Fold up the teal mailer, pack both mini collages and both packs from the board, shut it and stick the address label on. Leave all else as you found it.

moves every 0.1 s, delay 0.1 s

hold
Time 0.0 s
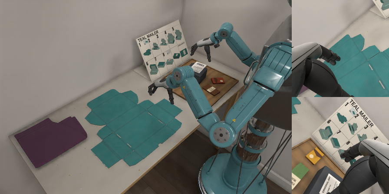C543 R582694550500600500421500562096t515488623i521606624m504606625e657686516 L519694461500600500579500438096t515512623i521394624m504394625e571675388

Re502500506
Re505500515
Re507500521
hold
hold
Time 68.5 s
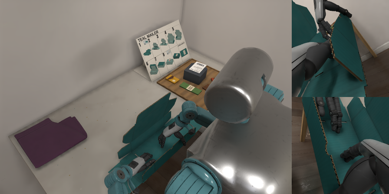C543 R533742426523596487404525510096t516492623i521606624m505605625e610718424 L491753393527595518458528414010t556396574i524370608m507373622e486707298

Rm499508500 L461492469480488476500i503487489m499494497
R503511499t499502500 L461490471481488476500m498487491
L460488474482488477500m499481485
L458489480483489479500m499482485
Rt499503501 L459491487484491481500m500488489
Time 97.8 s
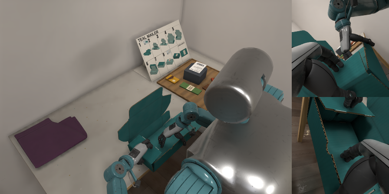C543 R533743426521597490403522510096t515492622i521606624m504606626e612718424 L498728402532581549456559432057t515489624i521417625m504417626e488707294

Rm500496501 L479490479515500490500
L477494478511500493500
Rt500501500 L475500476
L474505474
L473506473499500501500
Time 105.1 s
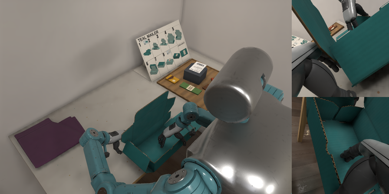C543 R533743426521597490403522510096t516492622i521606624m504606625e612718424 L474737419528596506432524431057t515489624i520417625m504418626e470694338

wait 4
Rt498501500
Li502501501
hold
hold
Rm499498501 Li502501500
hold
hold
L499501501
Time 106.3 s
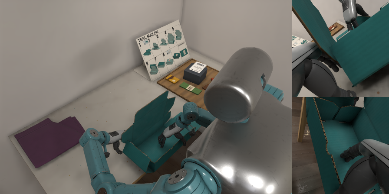C543 R533743426521597490403522510096t515492622i521606624m504606625e612718424 L474737419528596506432524431057t515489624i521418626m504418626e470694338

L498501502
L497501503i501501499
Rt499500500m500498502 L496500504
L496500505
L495500505i499499500
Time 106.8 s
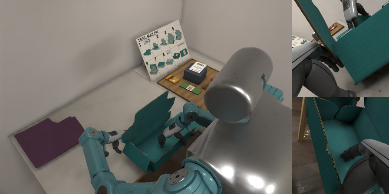C543 R533743426521597490403522510096t515492622i521606624m504606625e612718424 L473737420528596506432524431056t515489624i523419625m504418626e470693340

Rt500501500 L494501505
L494500506
hold
hold
hold
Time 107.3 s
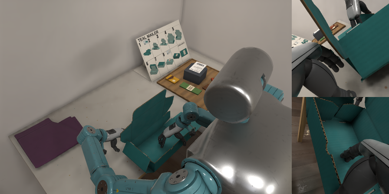C543 R533743426521597490403522510096t516492622i521606624m504606625e612718424 L471737422528596506431524431056t515489624i522418625m504418626e470691343

Rm499498502
L499501501
hold
hold
Rm499499501
hold
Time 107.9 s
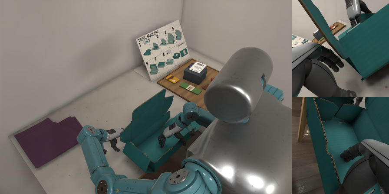C543 R533743426521597490403522510096t516492622i521606624m504606626e612718424 L471737422528596506431524431056t515489624i522418625m504418626e470691343

hold
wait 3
L484499488t500498500i500502501m500502500
Rm500499501 L468496475501499499500t501496500i499503500m500502499e487493483
L463494465505497497500t500498500i500502500e486497470
L470494461510494495500e492505459
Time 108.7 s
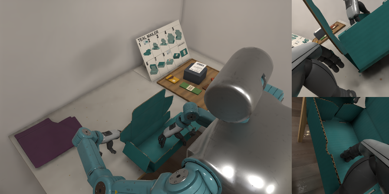C543 R533743426521597490403522510096t516492622i521606624m504606625e612718424 L463736416529595508433526431052t515487624i521420625m504419625e466690337

L484493457514492493500i500499500e501514445
L497491455517491492500
Rm499499501 L514491458518490492500
L528491462518489492500
L537491466518490492500
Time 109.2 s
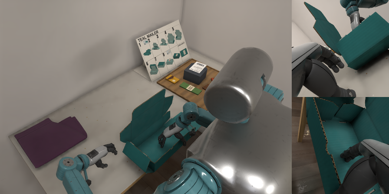C543 R533743426521597490403522510096t516492622i521606624m504606625e612718424 L461731395536585538448552432052t515487624i521420625m504420625e473699304

L540491471518491492500
L543494485516494491500
Rt499500500 L544498501514497492500
L537500516508499495500e523513500
L528501526502500498500e508509510
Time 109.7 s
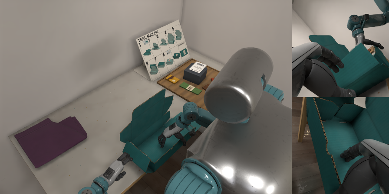C543 R533743426521597490403522510096t516492622i521606624m504607625e612718424 L482727387540566563464575445052t515487624i521420625m504420625e492706289

L519505534499502500500
L515508537499504500500
L511506532498503501500
Rm500498501 L508502524497501502500
L505500517495500503500
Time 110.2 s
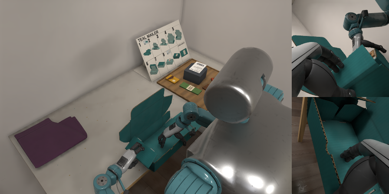C543 R533743426521597490403522510096t516492622i521606624m504607625e612718424 L491729402543567561462575445052t515487624i521420625m504420625e491710299

Rt498501500 L503500514494500504500
L503501512490500507500
Rm500498502 L503504511486500510500
L503506509484499511500m500500501
L504508507483499512500
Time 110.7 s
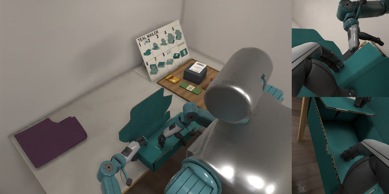C543 R533743426521597490403522510096t515492622i521606624m504607625e612718424 L493730409533581547453558433053t515487624i521419625m504419625e483707305

Rt499500500 L504508506483500512500
L503507506484500511500
L502506505486500509500m500501500
L502506504489500507500
L501504503493500504500
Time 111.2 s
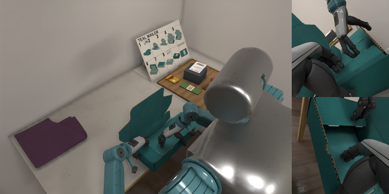C543 R533743426521597490403522510096t515492622i521606624m504606625e612718424 L494734411516596523445528421053t515487624i521419625m504419626e476703313

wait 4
Rt500501500
hold
hold
Lm500501499
hold
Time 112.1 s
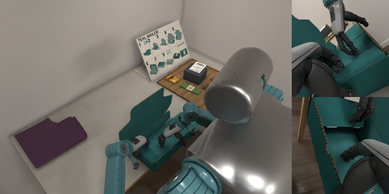C543 R533743426521597490403522510096t516492622i521606624m504606625e612718424 L494735411514597519445524420053t515487624i521419625m504419625e476703314

Rm499499502
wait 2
L500501501t500496500i500504500m500500501
L500502501498500501500t500495500i500505500
L500503501t500495500i500505500m500499500
Rt499500500 L500504500498501501500t501500500i501500500m500501500
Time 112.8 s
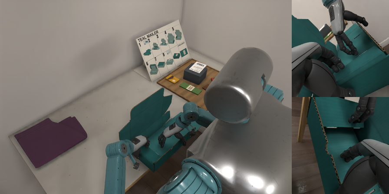C543 R533743426521597490403522510096t516492622i521606624m504606626e612718424 L494735411513598518444522420049t515484625i521423625m504419625e476703315

L500507499498502501500t501494499i500504499m500503499
L500509499497503502500m500503500
Rm500499501 L500510499497504502500t500494499m500503500
L500510499497504502500i500504500m500503500
L500510499497504502500t500497500i500504500
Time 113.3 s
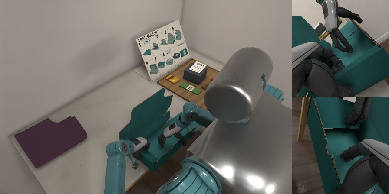C543 R533743426521597490403522510096t516492622i521606624m504606626e612718424 L494739410511599513440517422040t515479624i521426625m504422625e475702316

L499510499497504502500t500497500i500504500m500502500
Lt500497500i500504500m500502500
L499503500t500497500m500502500
Rm499499501 Lt500497500i500504500m500502500
Lt500495500i500505500m500503500
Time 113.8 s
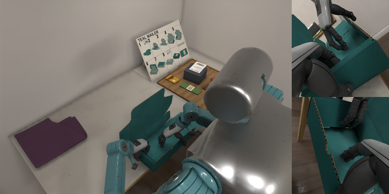C543 R533743426521597490403522510096t516492622i521606624m504606625e612718424 L494741410510599511437514424033t516475624i521429625m504425625e475702318

Lt500494499i500505499
Rt498501501 Lt500493499i500506499m500504500
Lt500492498i500507499m500504499
Lt501491498i500507499
Rt499502500m500499501 Lt501489497i500507498m500503499
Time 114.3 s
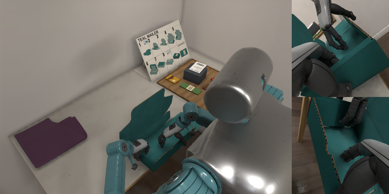C543 R533743426521597490403522510096t515491622i521606624m504606625e612718424 L494742409509599510437514424025t515472624i521434625m504430624e475702318

Lt501488497i500507498
L500501501500501500500t501487497m500503500
L500503501500502500500t501487497i499507499
Rt500501500 L500504500500503500500t501486496i499508498m500503499
L500504500500504500500t501486496i499509498m500503499
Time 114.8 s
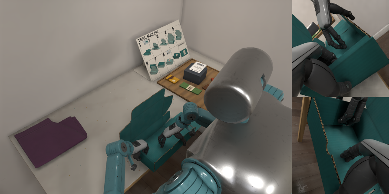C543 R533743426521597490403522510096t515492622i521606624m504606625e612718424 L494742409509599510435513425018t516469623i521437624m504434624e475702318

L500504499500504500500t501485496i500509498m500503500
L499504499500503500500i500510497m500503500
L499504499t501485495i500511496m500503499
L499503498t501485495i500513496m500504499
L499503498500501499500t501485495m500505499
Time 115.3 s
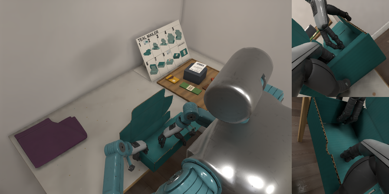C543 R533743426521597490403522510096t516492622i521606624m504606625e612718424 L493743408509599510432513428011t516463622i521438624m504436624e474702318

L499503498t501485495i499514495
L499502498t501484494i499516494m500506498
hold
Lt501483493i500518493m500507497
hold
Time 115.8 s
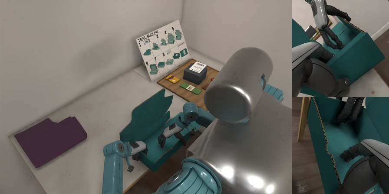C543 R533743426521597490403522510096t516492622i521606624m504606625e612718424 L492743408510599510432514428008t516461622i521439625m504438624e474701317

L500501499t501481493i499519493m501508497
L500500499
Lt501480492i498520492m500508497
Lt501479491m500509496
Lt502478490i499521491
hold
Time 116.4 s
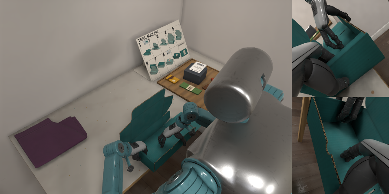C543 R533743426521597490403522510096t516492622i521606624m504606625e612718424 L492743408510599510432514428007t516461622i522440625m504438624e474701317

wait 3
Rm499500502
hold
hold
Li496521490m500509495
Rm499500501
hold
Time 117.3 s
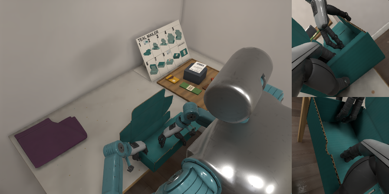C543 R533743426521597490403522510096t516492622i521606624m504606626e612718424 L492743408510599510432514428006t517461622i526441625m504439624e474701317

hold
R504509499
R505501498 Lt501477489i490520490m501507497
R505491497 L500501499
R504477497t500498501m499499500 L500501500
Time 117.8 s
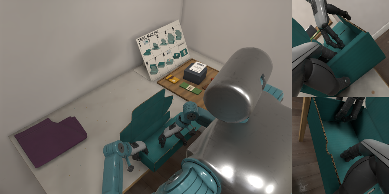C543 R534741425523597489404525510096t515493622i521606624m503607626e611718424 L492743408510599510432514428005t517461622i525441624m505440623e474702317

R502469499t500496501m500500499e480500503
R501479500t500496501m501500499
R500492500
hold
hold
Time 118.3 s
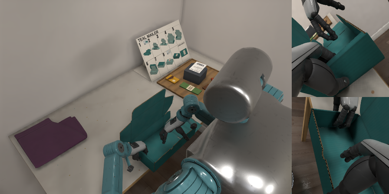C543 R535732425525596488404527509096t515488623i521606624m504606626e605718425 L492743408510599510432514428005t516460622i524441624m505440623e474701317

R500501500500500500500 Lt504479490m500508496
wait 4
R500500499
hold
Li496522489
hold
hold
Lt506479491i500520491
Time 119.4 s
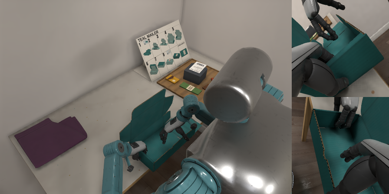C543 R535732425525596488404526509096t515488623i521606624m504606626e606718425 L492743408510599510431514428004t514460622i519442624m505441623e474702317

R499499500t500503501i500498501m500498500
R498487499500498501500t500508501i500493501m500493500
R497471498500496502500t500513501i500488501m500489500e486493520 Li502518492
R495469495501490505500t500512500i500487500m500489500e489488532
R492478493502484508500t500511500i500489500m500488500e496486535
R490488491502479510500t500505500i500496500m500489500e503487530 Lt507478490i500519491
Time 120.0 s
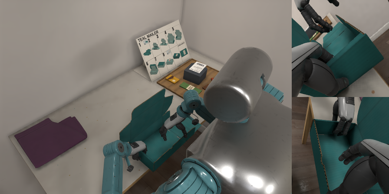C543 R533722423521597492402521500075t515502624i521591625m504594625e602714436 L492743408510599510431514428004t515461622i520442624m505441623e474701317

R489494490502477511500t500506500i500495500m500495500e505490520
R489498490501476511500t500502500i500499500m500500499
R489500490501476511500t500509500i500495500m500499500 Li504517492
R488501490502477512500t499500500i500500499m500499500
R487502489502477512500t500507500i500495500m500496500
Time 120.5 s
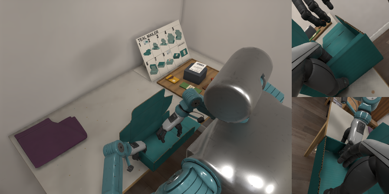C543 R526720419503600501408504460060t515511625i521585626m504587625e604710442 L492743408510599510431514429004t515460622i519442624m505441622e474701317

R485502488502477511500t500498500i500500501m500498500 Lt505479491i500519491
R483503487502479510500i500500501 Lt504477490i499522490m500509496
R477505483501484509500i500501500 L500501500
R472508479501489506500
R478506484500494503500
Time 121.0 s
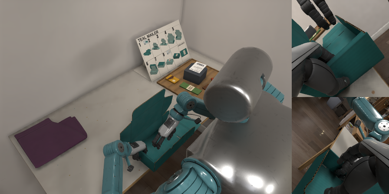C543 R516722411485599503429491431059t515510625i521584626m504584625e598710442 L492743408510599510431514428004t516461622i520443624m505442622e474701317

hold
hold
R500500500
R499500500500500500500
hold
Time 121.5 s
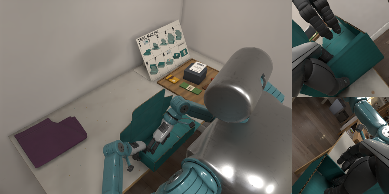C543 R512723408483599502431490428059t515510625i521584626m504584625e595710441 L492743408510599510431514429003t516461622i519443624m505442622e474701317

R498501499
R494504496500502500500 L500503500500501500500
R492506494500503500500 L501504500500502500500
R495507495 L501504500500503500500
R498508499 L501504499500503500500
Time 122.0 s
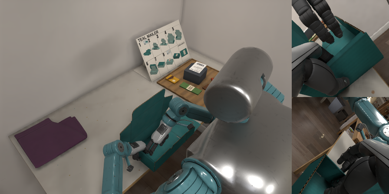C543 R509725407483599503429490430059t515510625i521584626m504584625e594711439 L492743408510599510430514430003t516461622i519443624m505442622e474701318

R500509501
R500510501e505504495
R501511500
R501512501
R503515503
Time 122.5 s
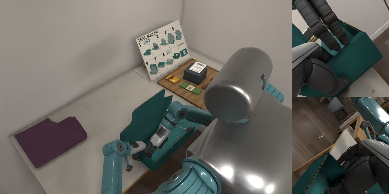C543 R509728406482598502430489430060t515510625i521585625m504584625e596712438 L492743408510599510429514431003t516461622i519443624m505442622e474701318

R503517504
R503516503
Ri501495501
Ri501492501m500502501
Ri501491501m500503502
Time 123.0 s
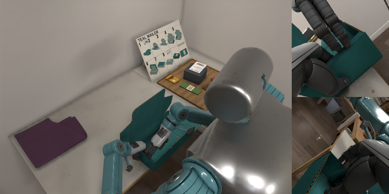C543 R509730407479598500430485430062t515510625i521590625m504583624e599713438 L493743408510599510429514431003t516461622i519443624m505442622e474701318

Ri501490501 Lt503480492i501518492m500506498
Ri501489501m500504502 Lt501491497i501508497m500503499
Ri501488501 L502503499t500501500i499500500m500499500
Ri501487500m500505501 Lt500501500i498499500
Ri501486500 Lt500501500i499498500m500498500
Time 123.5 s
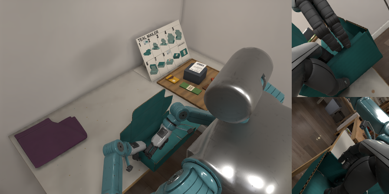C543 R509730407479598500430485430061t515510625i521589625m504582625e599713438 L493743407510599510429514431008t515463623i519441625m505441623e474701318

Rm500506501 Lt500501500i500498500m500498500
Ri501485500 Lt500504500i500496500m500495500
Ri501484500m500507502 Lt500511501i501491500m500490501
Rm499508502 Lt500512501i501490500m500489502
Ri501483500 Lt500508501i502492500m499493502
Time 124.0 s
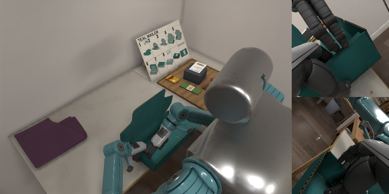C543 R509730407479598500430485430060t515510625i521588625m504582625e599713438 L493743407510599509429514431027t515472624i520431625m505431624e474701318

Ri501482500m499509502 Li502495500m499499501
L499499500m500502500
Ri501481499m499510501 L500499500i501501500m500503500
Rm499511501 L500498500i500504500
Ri501480499 L501498499
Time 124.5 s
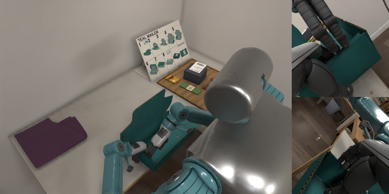C543 R509730407479598500430485430060t515510625i521588625m504581625e599713438 L493743407510599509429514431033t515476624i522427625m504429625e474701318

Ri501480499m499512501 L501497499m500502500
Ri501479499m499513501 L501498499m500502500
Rm499514501 L500499500i499502500
Ri500478499
Rm499515501
Ri500477498
Ri500476498m499516501
hold
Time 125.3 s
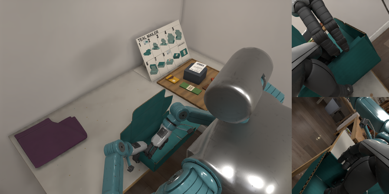C543 R509730407479598500430485431060t515510625i522587625m504582625e599713438 L494742407510599509429514431030t515476624i522431625m504431626e474701317

Ri500475498
Rm500517501 L499500500i501501500
Ri500474497m500518500
Ri500473497 Li501501500
Rm499518500 Li500501500
Ri500472497m499518501 Lm500500499
Rm499518501
Ri499471496m499519501 Lt500496500i499500500m500501500
Lm500499500
Ri499471496 Lt500496500
Ri500470496m500520501 Lt500496500
hold
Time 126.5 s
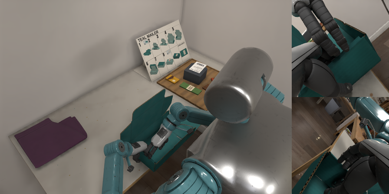C543 R509730406479598500430485431060t515510625i521587625m504583624e599713437 L494742407510599509429514431027t515472624i521430625m504430625e474701317

Ri499469496 Lt500497500
Ri499469495m500521501 Lt500497500
Ri499468495 Lt500497500
Lt500497500
Ri499467495m500522502 Lt500497500
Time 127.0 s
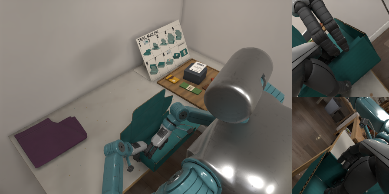C543 R509730407479598500430485431060t515510625i521587625m504583624e599713437 L494742407510599509429514431023t515467624i521430625m504430625e474701317

Lt500497500
Ri499467494m500523502 Lt500497500
Ri499467494
Ri499466494m500524501 Lt500501500
Ri499466493 Lt500491497i500507498m500503499
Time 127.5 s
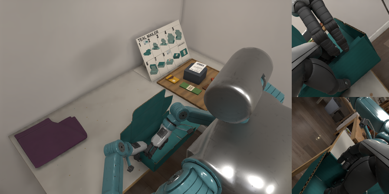C543 R509730406479598500430485431060t515510625i521586626m504582625e599713437 L494742407510599509429514431019t516464624i521430625m504430625e474701317

Rm500525501 Lt502479491i500516496m500507498
Ri499465493 Lt504469484i499522492m500511496
Rm501526501 Li499517494
Rm501527501 Li500516494m500505498
Ri499466492m500528500 Lt503475487
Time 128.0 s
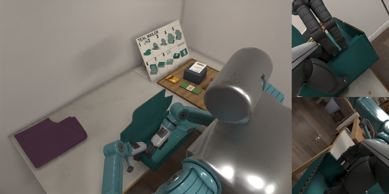C543 R509730407479598500430485431059t515510625i522585626m504581625e599713437 L493742406510599509429513431004t516457622i520439623m504438622e474701317

Rm500529500
L502499502
R503514503m500530500 Lt503474487i499515495m501505499
Rm500531500
Rm500531499
Rm500532499
L502500502
Rm500533499
hold
Rm500534498
hold
Rm500535498 L502501502
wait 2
R502505501i498465492m500536497
R502496501
R504486500m500536497
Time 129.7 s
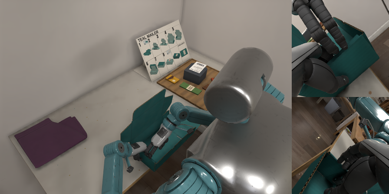C543 R509729407480598501429486431060t515510625i521582625m504586625e597712438 L493742406510599509429514431004t516456622i521438624m505438623e474701317

R508481499501500497500i500494499m500497500 Lt503476487i499517493m500506497
R517486491498500494500i501523506m500478503
R525498483495499490500i501528506m500475502
R529506479492499489500i501521503m500483500
R528511480492499489500i501510501m500490500
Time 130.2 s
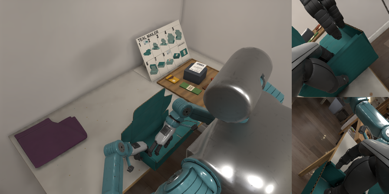C543 R518724402491600497429492430060t515510625i520578625m504591626e598712438 L494742407510599510429514431004t516456622i521438624m505438623e474701317

R519522487495499492500e517506490 L500502500
R508531495e516506490 L500503500
R499524502499500499500
R494509506 L500503500
R492501507
